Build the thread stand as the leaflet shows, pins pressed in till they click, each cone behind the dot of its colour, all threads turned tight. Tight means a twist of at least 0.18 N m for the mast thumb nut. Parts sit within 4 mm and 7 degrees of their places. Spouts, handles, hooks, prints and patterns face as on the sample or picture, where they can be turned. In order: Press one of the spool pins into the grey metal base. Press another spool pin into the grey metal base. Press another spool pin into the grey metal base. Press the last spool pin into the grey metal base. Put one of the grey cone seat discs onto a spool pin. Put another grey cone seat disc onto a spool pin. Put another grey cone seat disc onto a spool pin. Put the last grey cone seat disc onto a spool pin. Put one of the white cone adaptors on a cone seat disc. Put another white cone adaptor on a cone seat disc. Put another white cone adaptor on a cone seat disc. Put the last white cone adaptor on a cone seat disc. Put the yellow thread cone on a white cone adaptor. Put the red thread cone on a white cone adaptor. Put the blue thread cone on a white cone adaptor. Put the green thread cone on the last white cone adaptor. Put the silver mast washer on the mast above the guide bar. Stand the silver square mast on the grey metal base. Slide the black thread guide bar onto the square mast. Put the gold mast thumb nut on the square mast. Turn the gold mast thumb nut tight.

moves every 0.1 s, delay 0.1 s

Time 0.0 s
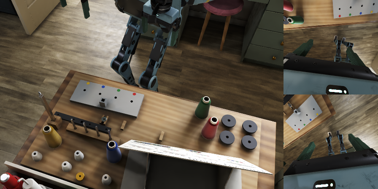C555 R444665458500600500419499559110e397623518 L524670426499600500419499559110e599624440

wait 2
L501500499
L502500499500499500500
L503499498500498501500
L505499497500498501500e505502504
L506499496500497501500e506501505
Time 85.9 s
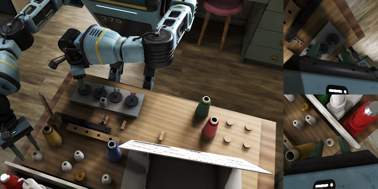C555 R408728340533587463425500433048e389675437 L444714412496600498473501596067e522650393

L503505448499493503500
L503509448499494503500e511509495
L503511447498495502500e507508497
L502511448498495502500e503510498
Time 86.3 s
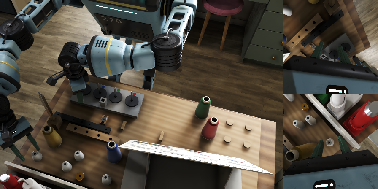C555 R408728340533587463425500433048e389675437 L444716389492600497463500593048e527654390

L503511448498494503500e501511498
L503512448498494503500e498512499
L502510447498495503500e494512501
L502511449498495503500e489514502
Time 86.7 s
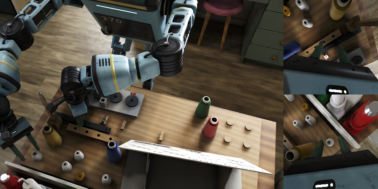C555 R408728340533587463425500433048e389674437 L445721366489599494456500590048e526659390

L502510450498495503500e484514504
L502511454498495502500
L501511465498495502500
L500511480
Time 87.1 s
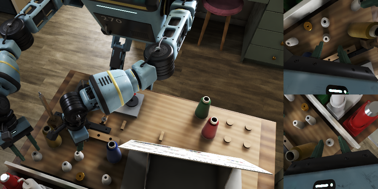C555 R408728340533587463425500433048e389674437 L446726346486599492449500586048e518666393

L500508491
L499503497
hold
hold
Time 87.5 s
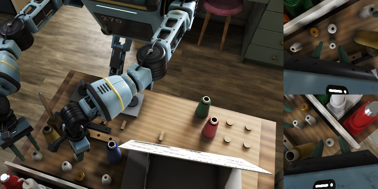C555 R408728340533587463425500433048e389674437 L446729342485599491448500585048e516667394

L500500500500499500500
L500500500
L499502501
L497507503
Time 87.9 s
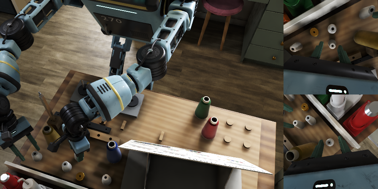C555 R408728340533587463425500433048e389674437 L446729342485598491447500585048e515668394

L496513505
L497519504
L499521501
L500519500
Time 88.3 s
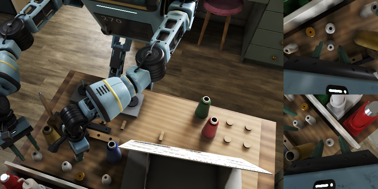C555 R408728340533587463425500433048e389674437 L444735344485599491447500585048e514672395

L500515500
L501510500
L500505500
hold
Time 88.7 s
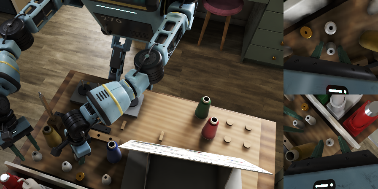C555 R408728340533587463425500433048e389674437 L445741343485598491447500585048e514675395

L500501500500500500460
L500501500500500500460
L500501500500500500461
hold
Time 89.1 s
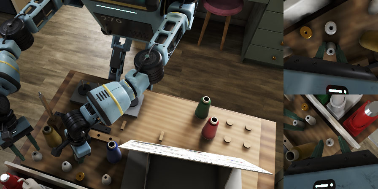C555 R408728340533587463425500433048e389674437 L445741343485598491447500585032e514675395

hold
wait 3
L501492503
L503484507e516485491
L508481515
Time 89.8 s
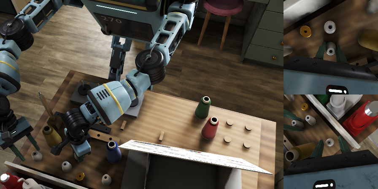C555 R408728339533587463425500433048e389675437 L445737345485598490447500585032e517671393

L512484525
L514485530
L517485537502500500500
L520483543e537482493
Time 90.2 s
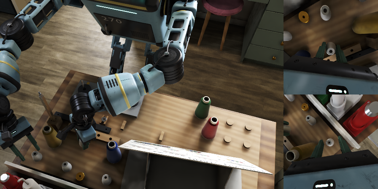C555 R408728340533587463425500433048e389675437 L452731357485598490447500585032e533664388

L522482546e536479496
L523483548e532482498
L523482548e529484500
L522483547e525483502
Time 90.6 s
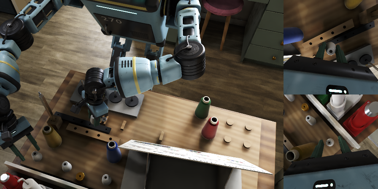C555 R408729340533587463425500433048e389675437 L462723377485598490447500585032e548656387

L522481547e523482502
L522483547e520487502
L522485546e518489503
L519484541501501500500e514486504
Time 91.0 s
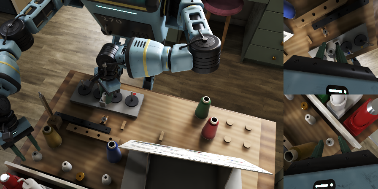C555 R408728339533586462425500433048e389674437 L472715398485598490447501585032e557649388

L514495530e508494502
L509501519e504497501
L504501509e502500500
Le500500500
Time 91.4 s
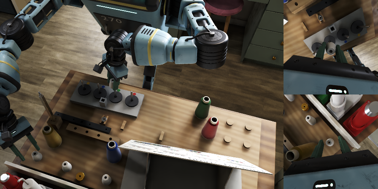C555 R408728340533587463425500433048e389674437 L477714407485598491447500585032e560647389

hold
hold
L499505500
L499510499
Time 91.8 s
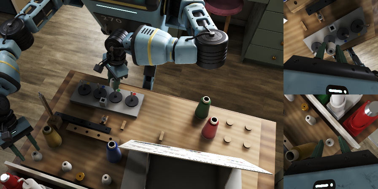C555 R408728340533587463425500433048e389674437 L477715407485598491447500585032e559648388

L500511499
L500509499
L500510500
L500513500
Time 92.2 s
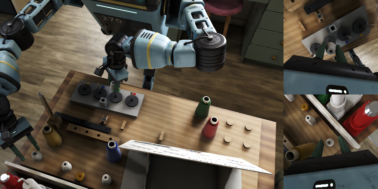C555 R408728340533587463425500433048e390674437 L477719406485598491447500585032e559650388

L500519500
L501525500
L501526500
L501524500e495511499
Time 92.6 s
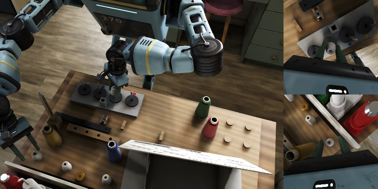C555 R408728340533587463425500433048e389674437 L477729407485598491447500585032e558657387

L500517500
L500510500
hold
hold
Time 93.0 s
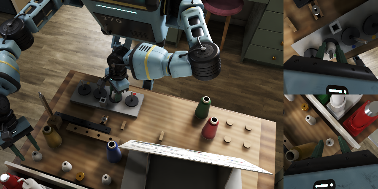C555 R408728340533587463425500433048e389674437 L477734407485598491447500585032e557659387

hold
L500501500500500500510
hold
L501502499
hold
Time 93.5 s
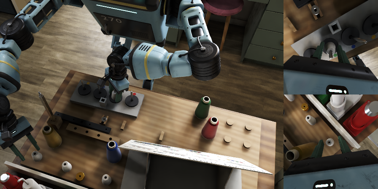C555 R408728340533587463425500433048e389674437 L477734407485598491448500585042e557659387

L501497499500499500500
L500489498
L494479494499498501500
L486471487497496503500
L477474478496495504506
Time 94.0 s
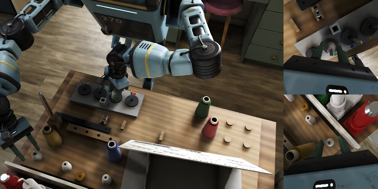C555 R408728340533587463425500433048e389674437 L475728405484598489445500584042e557655387

L469483469496494505500e483493500
L465493464496494505500e479499499
L464499462496494504500e476504499
L465501461496495504500e474505500
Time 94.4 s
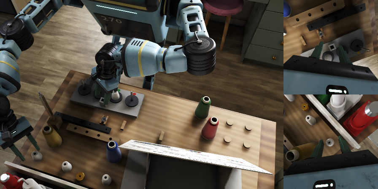C555 R408729340533587463425500433048e389675437 L462722391479596482438501578048e548654387

L467502459495495504500
L472505457495495504500
L475504455496495504500
L478503452496495504500e480510502
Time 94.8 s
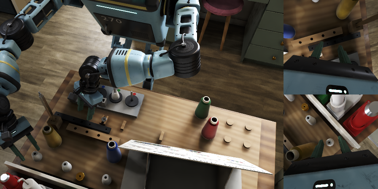C555 R408728340533587463425500433048e389675437 L447723374475593475432501573048e537658388

L482503451496495504500e482507503
L485503450496495504500
L488504449495495504500
L489504450495495504500
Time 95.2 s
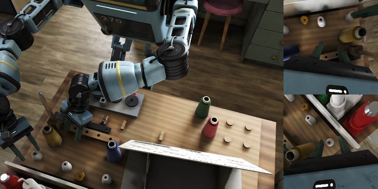C555 R408728340533587463425500433048e389674437 L439724352472591468426501567048e529663389

L490504453496495504500
L492506462496496504500
L496509476497497502500
L498508487498498501500
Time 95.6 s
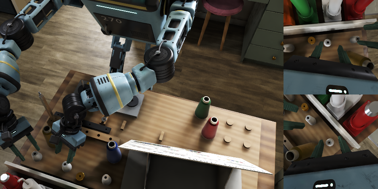C555 R408728340533587463425500433048e389674437 L435726335469587462422500562048e519669392

hold
hold
hold
L501509499e500501501
